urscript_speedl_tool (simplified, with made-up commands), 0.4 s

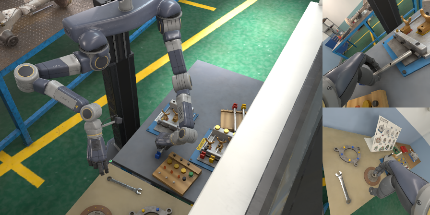R -256 1136 789, 0 100 0, 18 0 -98, 44, tips 16 17 124, 24 76 125, 6 76 126, -10 41 66, -21 39 60. L -6 1328 1031, -9 99 7, 85 11 -51, 7, tips 15 -36 124, 24 -58 125, 6 -58 125, -10 -42 56, -22 -41 51. Base. Camera 1358, -1 71 70, 100 2 0

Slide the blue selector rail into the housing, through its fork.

right: speedl(in_tool([0.000, 0.000, 0.000, 0.00, 0.00, 0.00]), a=5)
right: rq_move(138)
right: set_thumb([0.000, 0.000, 0.000])
right: set_index([0.000, 0.000, 0.000])
right: set_middle([0.000, 0.000, 0.000])
right: set_ring([0.000, 0.000, 0.000])
right: set_little([0.000, 0.000, 0.000])
left: speedl(in_tool([0.019, -0.003, 0.003, -0.17, -0.01, 0.01]), a=5)
left: rq_move(255)
left: set_thumb([0.000, 0.000, 0.000])
left: set_index([0.000, 0.000, 0.000])
left: set_middle([0.000, 0.000, 0.000])
left: set_ring([0.000, 0.000, 0.000])
left: set_little([0.000, 0.000, 0.000])
set_base([0.000, 0.000, 0.000])
